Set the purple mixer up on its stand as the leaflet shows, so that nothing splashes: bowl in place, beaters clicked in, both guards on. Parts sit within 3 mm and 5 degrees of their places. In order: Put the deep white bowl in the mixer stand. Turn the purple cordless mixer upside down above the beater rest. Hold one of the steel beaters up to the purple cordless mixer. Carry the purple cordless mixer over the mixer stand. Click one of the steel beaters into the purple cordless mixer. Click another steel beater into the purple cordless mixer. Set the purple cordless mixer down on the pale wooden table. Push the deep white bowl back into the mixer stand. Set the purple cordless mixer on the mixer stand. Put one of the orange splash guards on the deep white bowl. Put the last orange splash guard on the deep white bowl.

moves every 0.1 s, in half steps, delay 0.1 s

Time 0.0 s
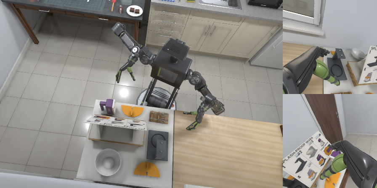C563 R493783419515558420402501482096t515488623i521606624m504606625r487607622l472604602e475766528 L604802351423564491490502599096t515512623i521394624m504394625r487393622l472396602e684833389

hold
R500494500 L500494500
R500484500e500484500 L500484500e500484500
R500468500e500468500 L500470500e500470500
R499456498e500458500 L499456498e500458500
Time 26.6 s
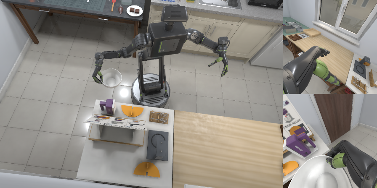C563 R443846454547567442416514447000t515540624i521552626m504551623r488548622l473549609e498842533 L667772438444564447432502573096t515512623i521394624m504394625r487393622l472396602e708803516

B533559457
B533558458
B532556459
B531554460
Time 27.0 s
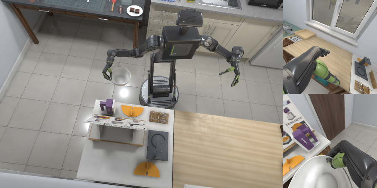C563 R462846462540567437410514458000t515540624i521552626m504551623r488548622l473549609e526842534 L682772418438564454442502582096t515512623i521394624m504394625r487393622l472396602e733803490

B529552461
B528550463
B527548464
B526546466
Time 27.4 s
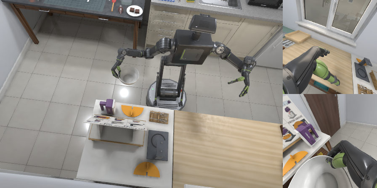C563 R479846468532567433406514469000t515540624i521552626m504551623r488548622l473549609e551842531 L693772399433564462452502588096t515512623i521394624m504394625r487393622l472396602e751803465

B524544468
B523542470
B521539471
B520536473
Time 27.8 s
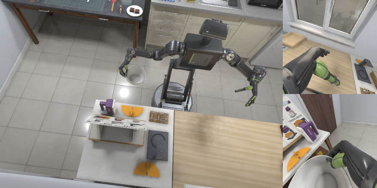C563 R493846471526567430403514478000t515540624i521552626m504551623r488548622l473549609e571842528 L700772382430564468460502592096t515512623i521394624m504394625r487393622l472396602e764803443

B519534475
B517531477
B515529479
B513526482
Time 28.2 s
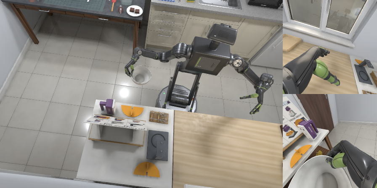C563 R504846472521567428402514485000t515540624i521552626m504551623r488548622l473549609e586842523 L704772369428564473467502594096t515512623i521394624m504394625r487393622l472396602e773803425

B512523484
B511519485
B509517487
B507514490
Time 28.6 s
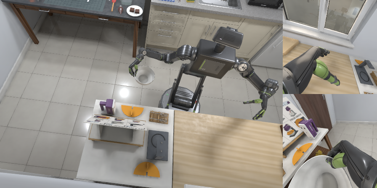C563 R512846473517567428402514489000t515540624i521552626m504551623r488548622l473549609e595842520 L707772361426564477471502596096t515512623i521394624m504394625r487393622l472396602e777803413

B506511493
B504507495
Rt504539477i497470483 B502504497
hold
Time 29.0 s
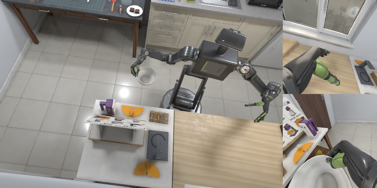C563 R514846472516567427401514491000t515540624i521552626m504551623r488548622l473549609e599842519 L708772357426564478473502596096t515512623i521394624m504394625r487393622l472396602e779803409

hold
hold
hold
hold
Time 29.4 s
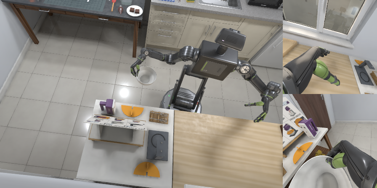C563 R514846473516567427401514491000t515540624i521552626m504551623r488548622l473549609e599842519 L707772358426564478473502596096t515512623i521394624m504394625r487393622l472396602e779803409

R503498486
R506498467
R510500441
R514500420499502498500
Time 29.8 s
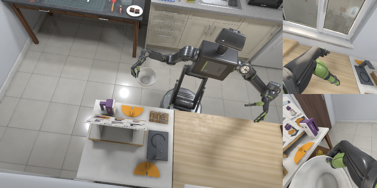C563 R515846466516567427401514491000t515540624i521552626m504551623r488548622l473549609e599843516 L707772358426564478473502596096t515512623i521394624m504394625r487393622l472396602e779803409

R517498403
R521498396500504500500
R525496396500506500500
R528494399499506498500e506522437
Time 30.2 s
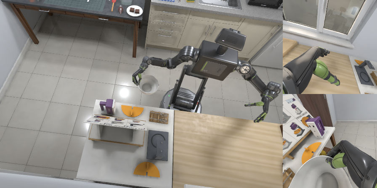C563 R520846444514566427401514493000t515540624i521552626m504551623r488548622l473549609e599848506 L707772357426564478473502596096t515512623i521394624m504394625r487393622l472396602e779803409

R529492401499508498500e502514449
R532492402499510498500e493504479
R537492404499512498500e485498496
R541490407499514498500e485502480
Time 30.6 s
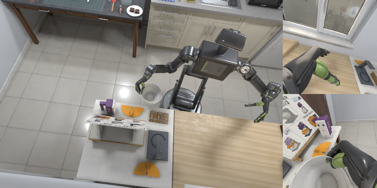C563 R527845423509566426401514501000t515540624i521552626m504551623r488548622l473549609e598849499 L708772357426564478473502596096t515512623i521394624m504394625r487393622l472396602e779803409

R543488408497518497500e487506460
R544488409497522497500e491508447
R543490412498524496500e485504445
R541490413498526496500e487500434
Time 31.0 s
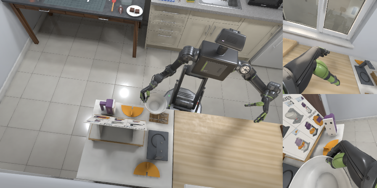C563 R536843403498565424402515515000t515540624i521552626m504551623r488548622l473549609e596850489 L708772357426564478473502596096t515512623i521394624m504394625r487393622l472396602e779803409

R540494411497530497500e486498426
R539498409497532497500e484494418
R534502407497534497500e485490409
R531504404496534495500e482480401
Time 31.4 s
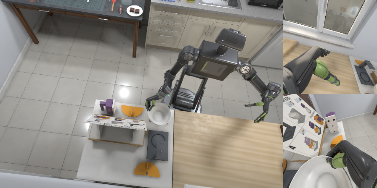C563 R543843383481563425409517537000t515540624i521552626m504551623r488548622l473549609e593849471 L708772357426564478473502596096t515512623i521394624m504394625r487393622l472396602e779803409

R526508404496534495500e488472396
R521510402497534497500e489464394
R517516403497532497500e489454394
R512518410497530497500e506450397
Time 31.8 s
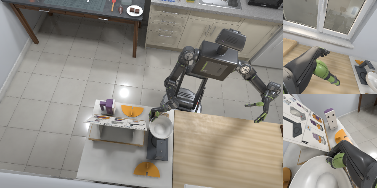C563 R547846361463562431421519559000t515540624i521552626m504551623r488548622l473549609e590841449 L708772357426564478473502596096t515512623i521394624m504394625r487393622l472396602e779803409

R508520427496524495500e522456414
R505520446497518497500e523466438
R503518472
R501512491
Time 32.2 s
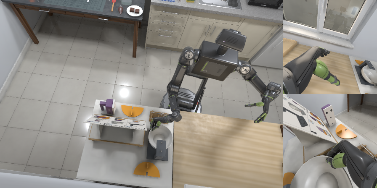C563 R548851348454561436430521569000t515540624i521552626m504551623r488548622l473549609e594834435 L708772357426564478473502596096t515512623i521394624m504394625r487393622l472396602e779803409

R498506501499500498500
hold
hold
R499498503497500499500
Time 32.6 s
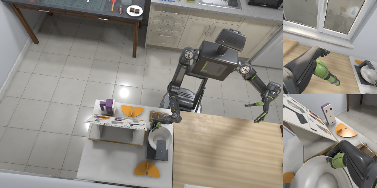C563 R548852348455562436431521569000t515540624i521552626m504551623r488548622l473549609e594834435 L708772357426564478473502596096t515512623i521394624m504394625r487393622l472396602e779803409

hold
hold
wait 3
R498496505
hold
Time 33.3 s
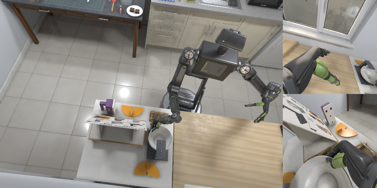C563 R548852348455561435431521569000t515540624i521552626m504551623r488548622l473549609e594834435 L708772357426564478473502596096t515512623i521394624m504394625r487393622l472396602e779803409

hold
Rt504539477i497470482m501492496r502492495
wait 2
R499500503
R497504503r501493496
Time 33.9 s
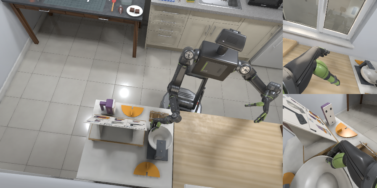C563 R548852348455561435431521569000t515540624i521552626m505551624r488548621l473549609e594834435 L708772357426564478473502596096t515512623i521394624m504394625r487393622l472396602e779803409

R495510504
R494512502501500497500
R496512502
R498512501
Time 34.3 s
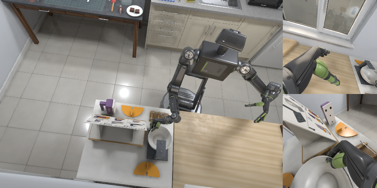C563 R547854349455562436431521569000t515540624i521552626m505551624r488549621l473549609e594834435 L708772357426564478473502596096t515512623i521394624m504394625r487393622l472396602e779803409

R499510503
R499504503
hold
hold
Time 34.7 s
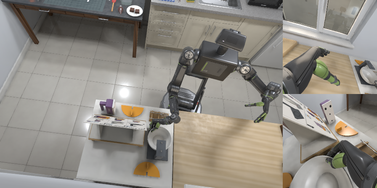C563 R547856349455562436431521569000t515540624i521552626m505551624r488549621l473549609e595835435 L708772357426564478473502596096t515512623i521394624m504394625r487393622l472396602e779803409

hold
R499498503
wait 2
Rt502521491i498484493m500496498r500497498
R499496503t500501500i500499500m500499500r500499500
Rt500498500i499502500m500502500r500502500l500502500
R499496503t498497499i495505500m500505500r500505500l500504500
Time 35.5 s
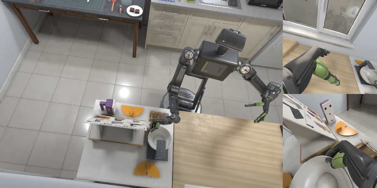C563 R547856349455562436431521569000t517538625i525552626m505551624r488549621l473549609e595835435 L708772357426564478473502596096t515512623i521394624m504394625r487393622l472396602e779803409

R499492503t499491499i498512499m500511500r499516500l500515501
R499484503t499477500i499524499m500521501r500525501l500526500
R499468503t500469500i498530499m499532501r500534500l500526501
R499458507t500466500i499535499m499534501r501530501l500530497
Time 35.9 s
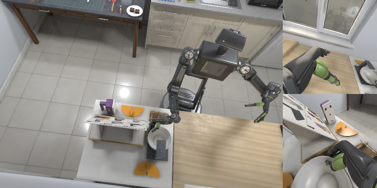C563 R548854349455562436431522569031t515523624i521570625m505567625r488569622l472569610e594834435 L708772357426564478473502596096t515512623i521394624m504394625r487393622l472396602e779803409

R493460520504496500500t500478500i500523500m499525500l499524495
R487470540508490499500r500513499l500516495
R479486568512482497500r499507499e464526559
R475500589515476496500e455534582
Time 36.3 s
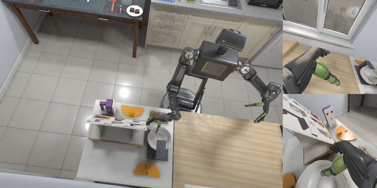C563 R546847354459565436427519566087t515496624i521597625m504597625r488596622l472597606e590837441 L708772357426564478473502596096t515512623i521394624m504394625r487393622l472396602e779803409

R473512605517474495500l500501500e454534600
R475520609518472497500e457528608
R481526608520472496500i500502500l500501500e461518612
R486530606520472496500
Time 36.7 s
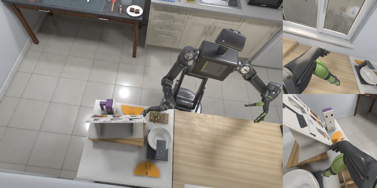C563 R542850376474574438416514552087t515495624i521597626m504598625r487598622l472599605e581843464 L708772357426564478473502596096t515512623i521394624m504394625r487393622l472396602e779803409

R491534602518474497500
R497540599517476495500
R506546595515476496500e488490614
R513552592514478496500i500499500e492484614
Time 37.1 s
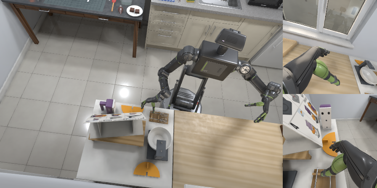C563 R541859398488583445408511537088t515495624i521599626m504598625r487598622l472599605e577843489 L708772357426564478473502596096t515512623i521394624m504394625r487393622l472396602e779803409

R522560586514480496500e504482607
R530564581514480496500e515480596
R539570575514482496500e522478586
R545574570512484497500e524478577
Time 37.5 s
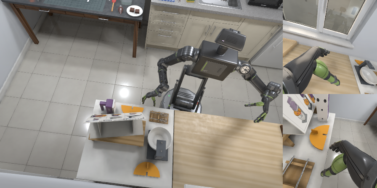C563 R547872417499588453403511523088t515495624i521598626m504598625r487598622l472599605e579839511 L708772357426564478473502596096t515512623i521394624m504394625r487393622l472396602e779803409

R548576562510486498500e527482564
R551574554510486498500e528486551
R554576549510486498500e530488539
R556576546510486498500e531492532
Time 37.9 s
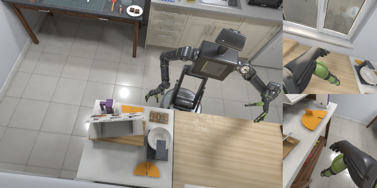C563 R558889430505592461401511513088t515495624i521598626m504598625r487598622l472599605e585835523 L708772358426564478473502596096t515512623i521394624m504394625r487393622l472396602e779803409

R557576543510486498500e528496525
R559578542512486497500e528498519
R559578540512484497500e525498513
R559576540512482497500e522500510
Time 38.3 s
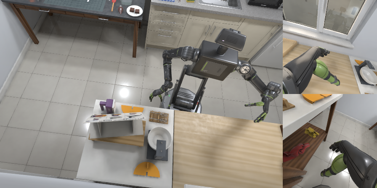C563 R571906440511594469401512503088t515495624i521598626m504598625r487598622l472599605e592835527 L708772358426564478473502596096t515512623i521394624m504394625r487393622l472396602e779803409

R557576543514480496500e516502506
R556576545515478496500
R555576548517474495500
R552574552519470494500
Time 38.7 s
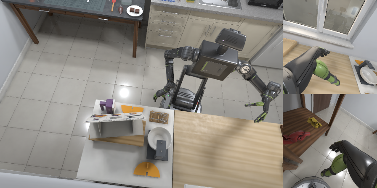C563 R584922450517597481402515488088t515495624i521598626m504598625r487598622l472599605e595835528 L708772358426564478473502596096t515512623i521394624m504394625r487393622l472396602e779803409

R548572556522468495500
R542570558524466494500e486504488
R539564560525464493500e480504484
R531556556525464493500e482506484
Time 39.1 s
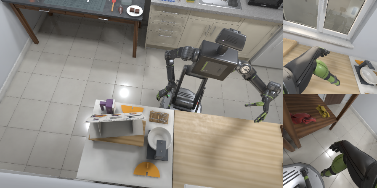C563 R595938463523597503408523468088t515495624i521598626m504598625r487598622l472599605e593836526 L708772358426564478473502596096t515512623i521394624m504394625r487393622l472396602e779803409

R521540545519472494500e488504488
R511524530512482497500e492504491
R506510515506492499500
R502504504502498499500
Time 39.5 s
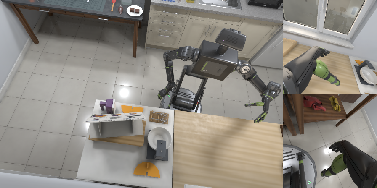C563 R599946472524595519416530455088t515495624i521598626m504598625r487598622l472599605e591837524 L708772358426564478473502596096t515512623i521394624m504394625r487393622l472396602e779803409

R500500500
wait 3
R499500498
hold
hold
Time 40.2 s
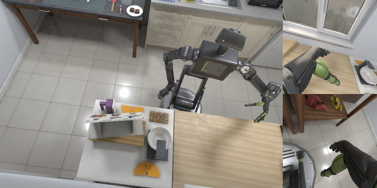C563 R599946472524595519416531455088t515495624i521598626m504598625r487598622l472599605e591837524 L708772358426564478473502596096t515512623i521394624m504394625r487393622l472396602e779803409

hold
B500498502
B498493506
B497486513
B495478521
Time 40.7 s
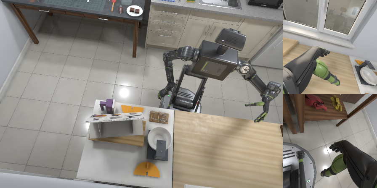C563 R597946472524595520417531453088t515495624i521598626m504598625r487598622l472599605e588837524 L708772359426563477471501596096t515512623i521394624m504394625r487393622l472396602e778803412

B494470528
R496500500 B492462534
B491456540
B491451546
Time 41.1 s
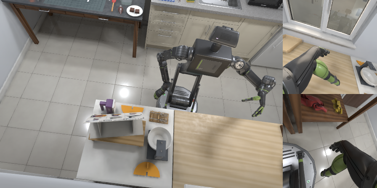C563 R583946472522595522422531445088t515495624i521598626m504598625r487598622l472599605e569837522 L705772371429564469462502592096t515512623i521394624m504394625r487393622l472396602e770802430

B490446550
B489441554
R500500500 B489436558
B489433562
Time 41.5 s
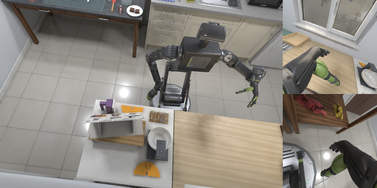C563 R562946468518595525432530433088t515495624i521598626m504598625r487598622l472599605e540837515 L699772388435563458447502585096t515512623i521394624m504394625r487393622l472396602e753803457

B488432563
B488430564
B488430564
B488431564
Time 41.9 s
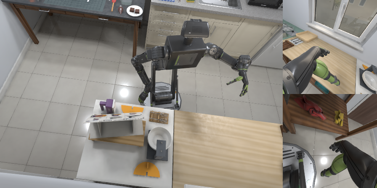C563 R538946460513595528446531422088t515495624i521598626m504598625r487598622l472599605e507837502 L686771408444563447432502573096t515512623i521394624m504394625r487393622l472396602e727803485

B488431564
B488434561
B489437558
B489441554
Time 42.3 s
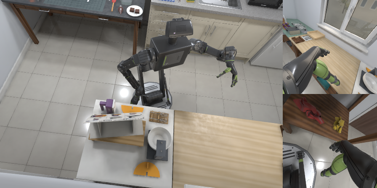C563 R516946447508595530461531413088t515495624i521598626m504598625r487598622l472599605e479837483 L672771423455564437420502559096t515512623i521394624m504394625r487393622l472396602e697803507

B490445551
B491451546
B492457540
B492463534
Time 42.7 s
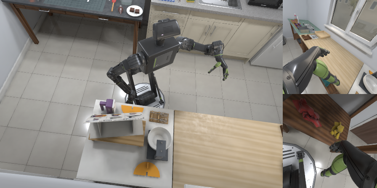C563 R502946435504595531474531408088t515495624i521598626m504598625r487598622l472599605e460837465 L659771433464564432412502548096t515512623i521394624m504394625r487393622l472396602e673803520

B494470527
B495477521
B497485514
B498493507
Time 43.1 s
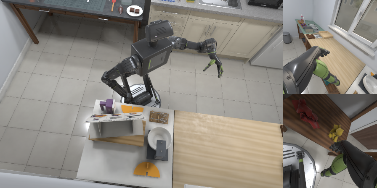C563 R495946429502595531480531407088t515495624i521598626m504598625r487598622l472599605e451837456 L652771437469564429409502541096t515512623i521394624m504394625r487393622l472396602e660803525

hold
hold
hold
hold
